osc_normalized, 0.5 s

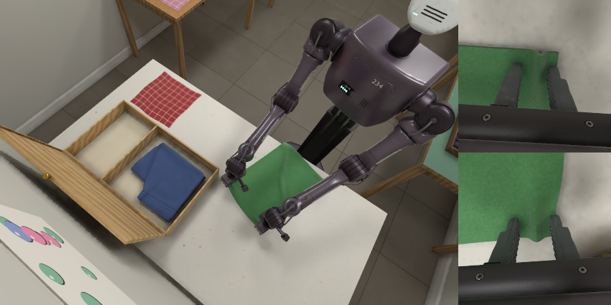R 556 -120 16, 0 0 -100, 100 -8 0, 34. L 578 132 16, 1 0 -100, 100 -9 1, 28. Base. Camera 899 105 1208, -33 -27 -90, -76 65 9

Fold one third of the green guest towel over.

[-0.015, 0.003, 0.000, -0.002, 0.002, 0.002, 0.75, -0.017, 0.003, 0.002, 0.002, 0.002, 0.000, 0.80, 0.000, 0.000, 0.000]
